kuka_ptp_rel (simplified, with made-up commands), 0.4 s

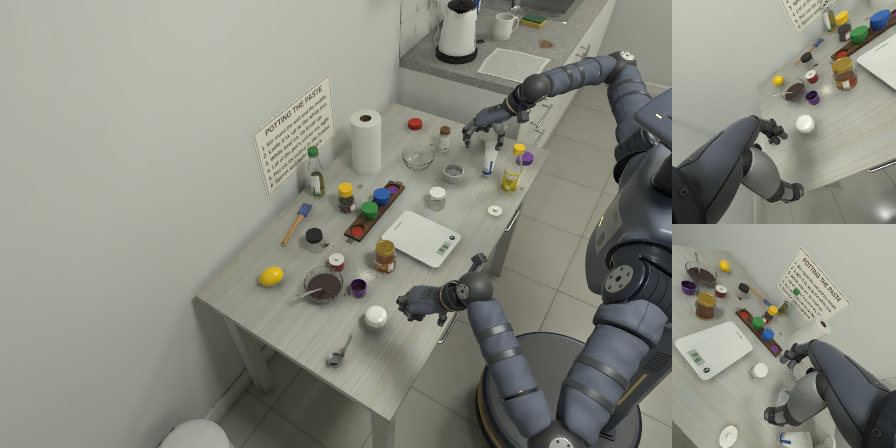R joints 116 76 -102 130 75 -73 52, 458 -280 1061, 0 -1 -100, 100 9 0, 70, tips 15 4 125, 24 89 126, 6 89 125, -10 40 66, -21 39 60. L joints 28 65 -24 131 51 -81 43, 460 283 954, 0 0 -100, -100 9 0, 71, tips 15 -4 124, 24 -90 125, 6 -89 125, -10 -41 66, -22 -39 60. Torso joints 678. Base. Camera 336 900 1957, 33 -60 -73, -91 -41 -7

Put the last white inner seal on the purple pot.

R: PTP_REL {A1 0.03, A2 0.41, A3 0.04, A4 0.36, A5 -0.07, A6 -0.03, A7 -0.05}
R: GRIP(70.4)
L: PTP_REL {A1 0.05, A2 0.03, A3 0.06, A4 0.09, A5 0.25, A6 0.22, A7 -0.35}
L: GRIP(70.8)
SET_base({forward 59.0, left -6.3, turn_left -12.36})
